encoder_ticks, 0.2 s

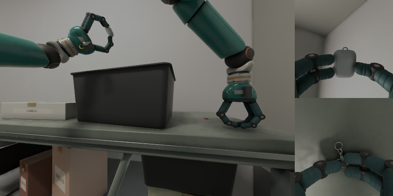R joints 148 35 116 130 67 53 -157, 225 -505 4, 0 0 -100, -79 -61 0, 3, tips 0 -12 129, 12 8 131, -12 8 130. L joints 105 9 -32 36 -8 62 48, 570 -204 373, -22 -78 59, 52 -60 -60, 29, tips 0 24 130, 12 -22 131, -12 -22 131. Torso joints 427. Camera 170 -59 100, 76 -65 1, -65 -76 0
3731,2449,3367,3526,2806,2651,265,3,0,-12,129,12,8,131,-12,8,130,3241,2149,1681,2455,1959,2753,2595,29,0,24,130,12,-22,131,-12,-22,131,427

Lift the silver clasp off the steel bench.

3738,2440,3350,3522,2787,2667,277,0,0,-8,127,12,5,129,-12,5,129,3242,2149,1681,2454,1959,2753,2595,14,0,12,122,12,-14,128,-12,-14,128,427
